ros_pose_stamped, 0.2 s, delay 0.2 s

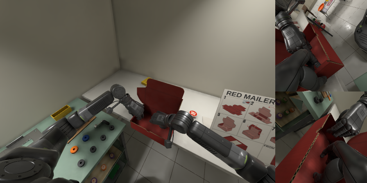R 451 56 838, 36 -5 -93, 16 99 0, 28, tips 14 18 124, 15 79 125, 6 43 74, -10 40 66, -22 39 59. L 441 187 855, 23 1 -97, 16 99 4, 3, tips 14 -32 123, 18 -50 122, 7 -50 66, -10 -43 56, -22 -42 51. Base. Head 22 38. Camera 87 32 1392, 71 30 -64, 38 -93 -2
right_pose: {position: {x: 0.4506, y: 0.0564, z: 0.8376}, orientation: {x: 0.079, y: 0.980, z: -0.013, w: 0.182}}
right_gripper: {position: 0.0281}
right_thumb: {thumb_x: 0.0144, thumb_y: 0.0179, thumb_z: 0.1244}
right_index: {index_x: 0.0153, index_y: 0.0786, index_z: 0.1252}
right_middle: {middle_x: 0.0059, middle_y: 0.0434, middle_z: 0.0740}
right_ring: {ring_x: -0.0099, ring_y: 0.0402, ring_z: 0.0657}
right_little: {little_x: -0.0217, little_y: 0.0392, little_z: 0.0592}
left_pose: {position: {x: 0.4413, y: 0.1872, z: 0.8547}, orientation: {x: 0.082, y: 0.990, z: 0.013, w: 0.115}}
left_gripper: {position: 0.0032}
left_thumb: {thumb_x: 0.0138, thumb_y: -0.0316, thumb_z: 0.1234}
left_index: {index_x: 0.0179, index_y: -0.0500, index_z: 0.1215}
left_middle: {middle_x: 0.0066, middle_y: -0.0497, middle_z: 0.0659}
left_ring: {ring_x: -0.0098, ring_y: -0.0430, ring_z: 0.0565}
left_little: {little_x: -0.0216, little_y: -0.0420, little_z: 0.0512}
base: {forward: 0.0000, left: 0.0000, turn_left: 0.000}
head: {pan: 0.386, tilt: 0.661}

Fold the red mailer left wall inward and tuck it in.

right_pose: {position: {x: 0.4500, y: 0.0550, z: 0.8263}, orientation: {x: 0.079, y: 0.981, z: -0.011, w: 0.175}}
right_gripper: {position: 0.0276}
right_thumb: {thumb_x: 0.0216, thumb_y: 0.0186, thumb_z: 0.1250}
right_index: {index_x: 0.0154, index_y: 0.0781, index_z: 0.1262}
right_middle: {middle_x: 0.0058, middle_y: 0.0438, middle_z: 0.0737}
right_ring: {ring_x: -0.0100, ring_y: 0.0410, ring_z: 0.0650}
right_little: {little_x: -0.0210, little_y: 0.0389, little_z: 0.0584}
left_pose: {position: {x: 0.4443, y: 0.1895, z: 0.8396}, orientation: {x: 0.082, y: 0.991, z: -0.007, w: 0.107}}
left_gripper: {position: 0.0005}
left_thumb: {thumb_x: 0.0188, thumb_y: -0.0617, thumb_z: 0.1114}
left_index: {index_x: 0.0203, index_y: -0.0350, index_z: 0.1135}
left_middle: {middle_x: 0.0066, middle_y: -0.0474, middle_z: 0.0656}
left_ring: {ring_x: -0.0099, ring_y: -0.0432, ring_z: 0.0565}
left_little: {little_x: -0.0212, little_y: -0.0415, little_z: 0.0513}
base: {forward: 0.0000, left: 0.0001, turn_left: 0.000}
